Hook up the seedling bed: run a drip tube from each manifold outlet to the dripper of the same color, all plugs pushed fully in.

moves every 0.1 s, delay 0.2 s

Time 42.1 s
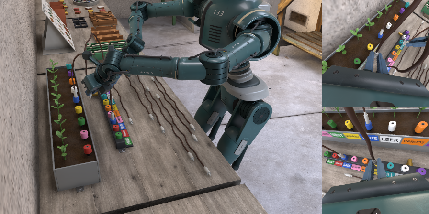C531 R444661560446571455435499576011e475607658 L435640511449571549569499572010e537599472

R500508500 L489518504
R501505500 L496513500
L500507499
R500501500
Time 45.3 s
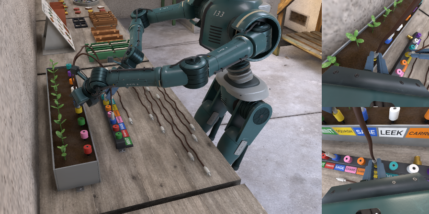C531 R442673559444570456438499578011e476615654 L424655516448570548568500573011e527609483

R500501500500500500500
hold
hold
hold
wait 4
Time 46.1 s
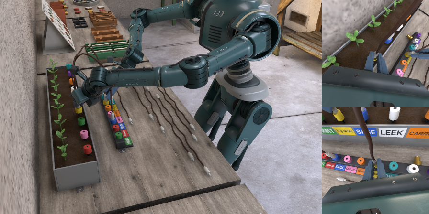C531 R442673559445570455437500578011e476614655 L424655516448570548568500573011e527608483

R500501500500500500510 L500502500500500500510
R500501500500500500508 L500502500500500500508e499496500
R500500500 Le499496500
hold
hold
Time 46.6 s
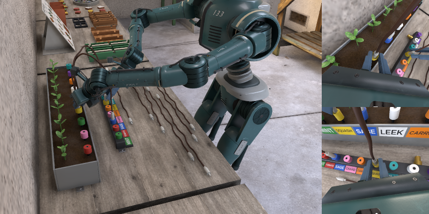C531 R443673559445570455437500578019e476615655 L424656516448571548568500573019e527608483

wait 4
L500499500
hold
hold
hold
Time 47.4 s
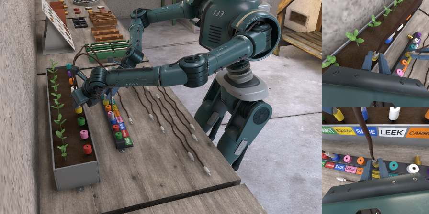C531 R443673559445570455437500578019e476614655 L424655516448570548568500573019e527607483

R508495506e500494505 L508493491
R516489513501500499500 L516485482
R521485519505498498500 L522482472499500500500
R521485523509495497500 L523485468498501499500
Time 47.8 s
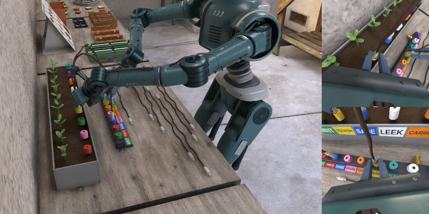C531 R444672560445570455437500578019e476613656 L425654515448571548568500573019e528607482

R518488526512492496500 L522488465494502496500
R514490529515491496500 L522491466489503493500
R508493532516491495500 L522492466486503491500
R503496533516491495500e503476514 L524492467486503491500e507480493
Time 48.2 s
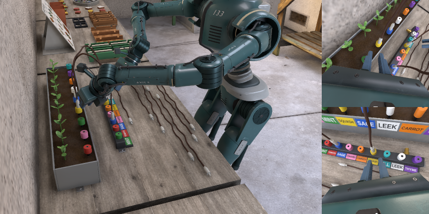C531 R452666569450577460432494573019e476606663 L435647501450574546569502572019e537602472

R498499534516491495500 L528493470486504491500e511479492
R495500533516491495500 L532493476486504492500
R492503533516491495500 L536495485486503492500
R490504533516490495500 L539496493486503491500
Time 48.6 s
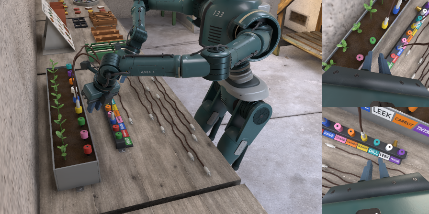C531 R454664583460588474422483560019e478597670 L446644487463587531573507568019e542594469

R489504532516490495500 L540497501486503491500
R489504531516491495500 L538498508486504492500e514485494
R489504531516491495500 L537501515486504492500e510485497
R489504532516491495500 L533503521486503491500
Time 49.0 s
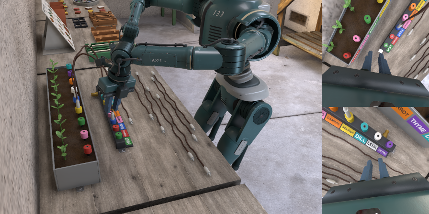C531 R450665597469595490413476543019e479593673 L462642484475596513578511562019e550588464

R489504532516491496500 L526506527486503491500
R489503531515491496500 L518508533487504492500
R489504531516491495500 L508511536487504491500
R489504531516491495500e498495495 L500513538486503491500
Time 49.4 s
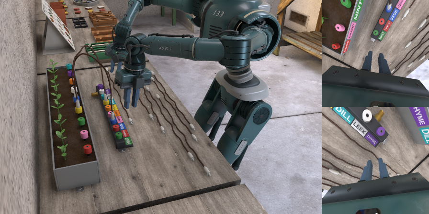C531 R445667611476597509407475525019e480591673 L477643492488599493582514555019e551582464

R489504531515491495500 L494514538486503492500
R489503531515491496500 L491514537486504492500e456500543
R489504531516491496500 L490514536486504492500e458501549
R489504531516491496500 L490514537486503492500
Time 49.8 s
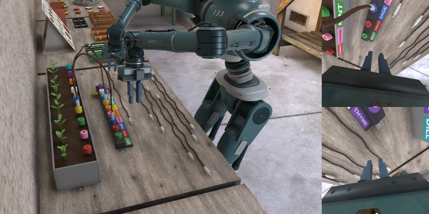C531 R441669623480594526403477508019e479590672 L478648506498597475586514549019e535581476

R489503531516491495500 L491515537486503492500
R489503530515491495500 L491516536487504492500
R489504529515491496500e499508499 L491520533487504492500
R489506530516491496500e499510499 L492525530486503492500
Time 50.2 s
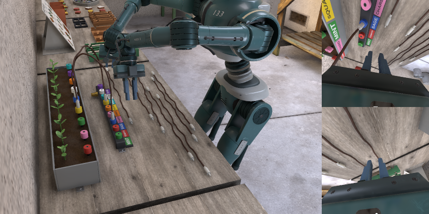C531 R436670637481587545402484490019e478590670 L474654522508589455590513542019e518583499

R489509531514492496500 L494532523487503492500
R490512529512493496500e499512500 L496537516489503494500
R493516520507495498500 L498534508494502497500
R496517510 L500527503
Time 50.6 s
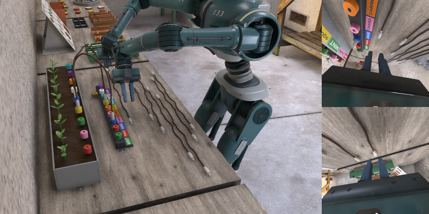C531 R431673652479575563404496473019e478593670 L470666537517575436594508534019e509596523

R499510503e501511502 L500515499
Re501505502 L500506499
hold
R500500500
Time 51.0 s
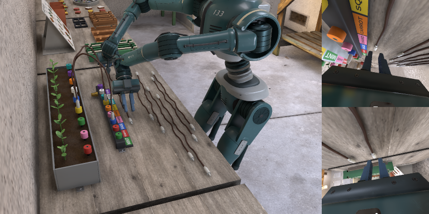C531 R429679657478571567405500468019e478599670 L470678539518570431594507532019e509606532

hold
hold
R499504504 L501503495
R498508508 L502508491
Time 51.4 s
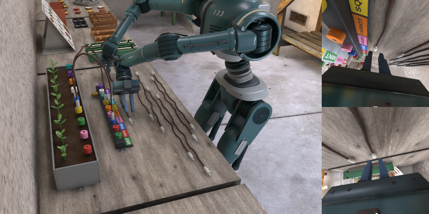C531 R429679657478571567405500468019e478599670 L469678539518571432594507532019e509606532

R498511510 L503511489
R498512509 L503512490
R499513506 L502512492
R500512503 L500512496
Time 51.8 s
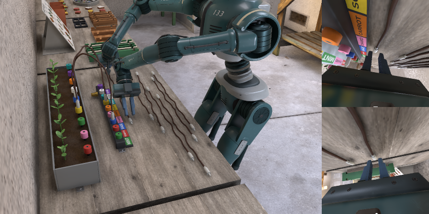C531 R428682660478571567405500468019e479600671 L470681536518571432594507532019e510607529

R500508501 L499508498
R500505500 L500505500
R500506500
hold
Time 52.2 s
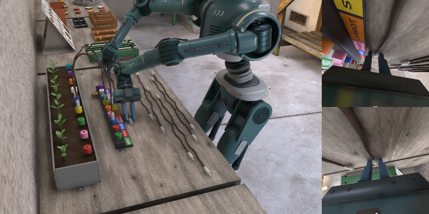C531 R428686662478571567405500469019e479602670 L471685533518571432594507532019e510610528

hold
R500506500499500499481 L500505500500500500481
hold
hold
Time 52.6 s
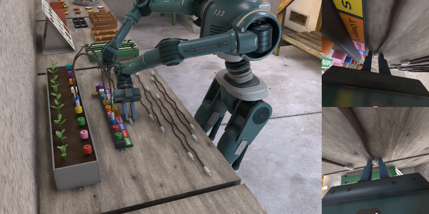C531 R428686662477570567405500469019e478603670 L471685533518570431594507532019e510610529

hold
hold
hold
R500497501496500499500 L497496499504500501500e499487491
R500489501493501498500 L497487499507499503500
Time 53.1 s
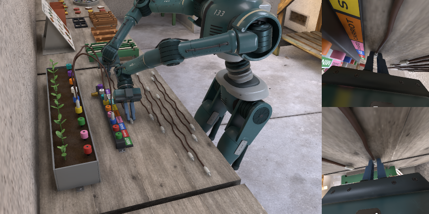C531 R428686662478570567405500469011e478603670 L471685534518570431594507532011e510610529

R499480500488503497500 L499480500511496506500
R500477499484505497500 L501478500514495508500
R501480500483505497500 L501480500515495509500
R501484499483505497500 L500483502515494510500
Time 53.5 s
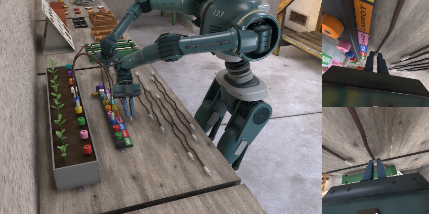C531 R428680662482580558404499472011e481599676 L470679534515579441593509536011e510603522

R501486498483505498500 L499486502514494511500
R501488499483504498500 L499489502513495511500
R501492498482504499500e514495517 L499492502513495511500
R501495498482504499500 L499494503513494512500
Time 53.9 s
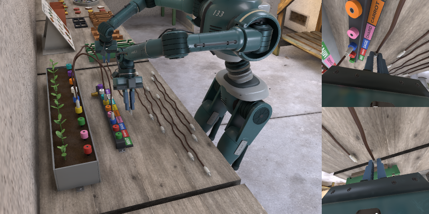C531 R428673661489592536402496479011e486596685 L470672534506592460587515546011e513594506

R502497496483504499500 L499497503513494512500e514496473
R502498494483504499500 L498499505513495512500
R503496490483503500500 L496500507513495512500
R504493485483503500500 L495500509513494513500
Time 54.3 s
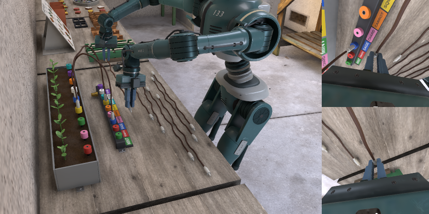C531 R429671660492599512401493487011e492595692 L470670536491597478580520557011e519592494

R505490480483503500500 L493499512512494513500
R506487477483502500500 L492499514512494512500e507503490
R507484474483502499500 L490498515513494512500
R507480471483502499500 L488497515513493512500
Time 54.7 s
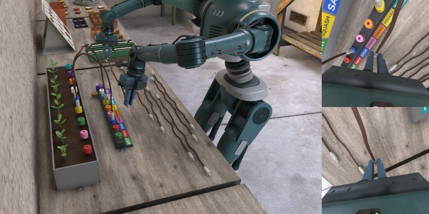C531 R431667653491599487401490493011e497596697 L467669540474596495570523567011e524593486

R508476466483502499500 L487497516513493512500
R509473461483502499500 L486496519512493512500
R510471457485503498500 L484495521512492510500
R508470455486503498500e496495496 L482494523512492509500
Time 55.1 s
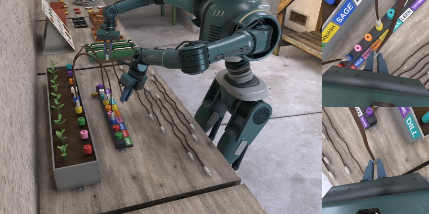C531 R434658639492592462400491499011e500596700 L462668547456589509559521578011e527596483

R504472452487502498500e491493492 L482494522511492508500
R499477449488502498500 L483494523510492507500
R491484448490503498500 L483495522508492506500
R485490448491503499500 L483494522507492505500
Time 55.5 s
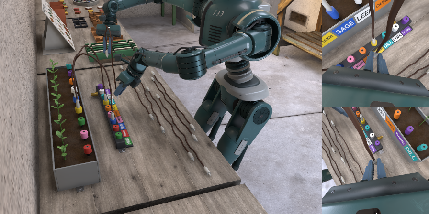C531 R437645619492583445400494505011e498594698 L455665557444581518546513588011e525602485

R480495450492503499500 L483494522507493504500e489507519
R477499451493503499500 L484495522506493503500e489505520
R475500451494503499500 L483494521505492503500e489507522
R475500451495504499500 L483494521505492503500e489505523
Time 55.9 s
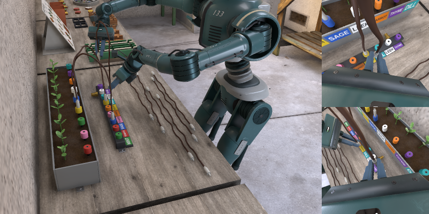C531 R430642597492575435400497509011e488594687 L447663566436575519535506593011e521607492

R475500451497504499500 L484496521504492502500e490505524
R475500452498504500500 L484497522503493501500e490505527
R475503453 L484500521501495501500
R477507457499501501500 L485503519500497501500
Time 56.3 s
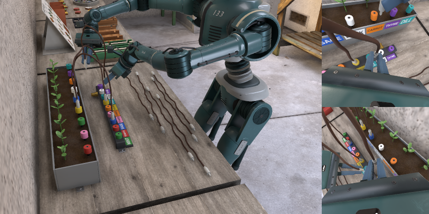C531 R420642578491572431401500514011e477596669 L441661574432571517525501597011e516609502

R483514467 L490508513
R488519479e497509469 L495512507
R494518491 L498511503500500500500
R498513498 L500507500
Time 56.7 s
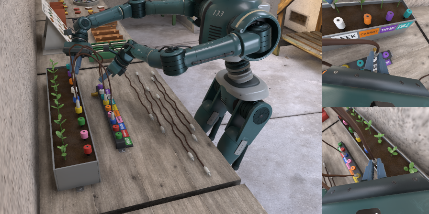C531 R410646558489570430401500516011e473600647 L434663582431571514520500598011e513611512

hold
hold
R500500500 L500500500
hold
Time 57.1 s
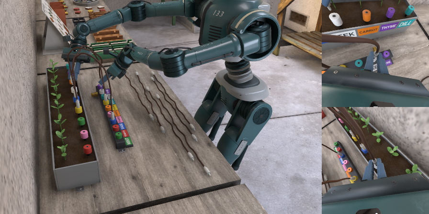C531 R409650557488570430401499516011e472602643 L434666583431571514520500598011e513613514

R500501501
R501502501 L501502500
R501503501 L502504500
R501506501 L502506500
R500508500 L501508500
R500511500 L500511500
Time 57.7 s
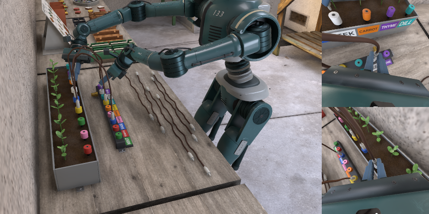C531 R410651557488571430401499516011e473603643 L434667583431571514520500598011e513614514

R500512500 L500512500
R499508501 L500508500
hold
R499507500 L500506500
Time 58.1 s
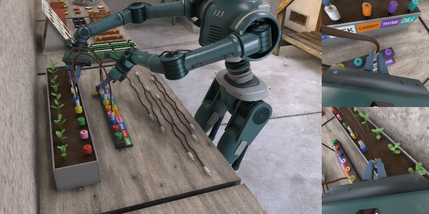C531 R410654557488570430401499516011e473605643 L435670583430570514520500598011e514616514

hold
L500506500
R499511500502500499500 L500510500500500497500
R499516501503500499500 L500515500e499501505
R499519501504500499500 L501518500499500496500e500503505
